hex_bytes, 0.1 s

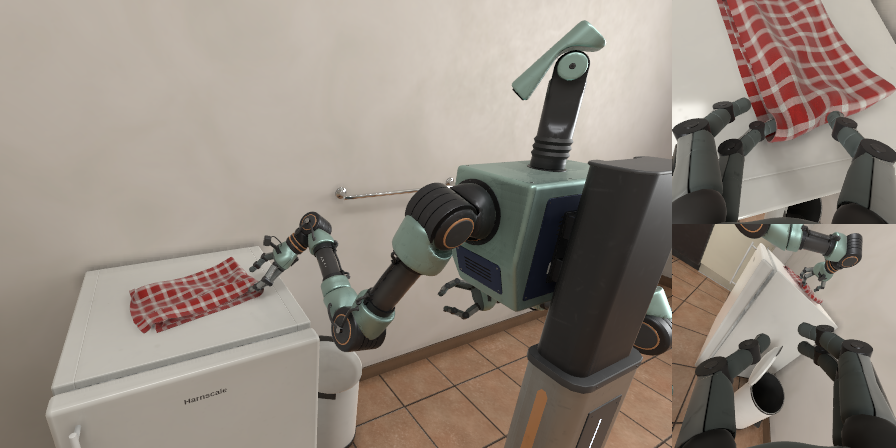R 349 574 920, -98 12 -13, -17 -70 69, 30, tips 0 -24 145, 12 23 147, -12 23 146. L -211 526 916, -72 68 -10, -27 -14 95, 69, tips 0 58 146, 12 -44 146, -12 -11 146. Camera 1419, 1 35 94, 100 -4 0

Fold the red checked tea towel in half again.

800800800800800800C228008008008008008008008008008008008008008008008EA8007638098008788008008847BE
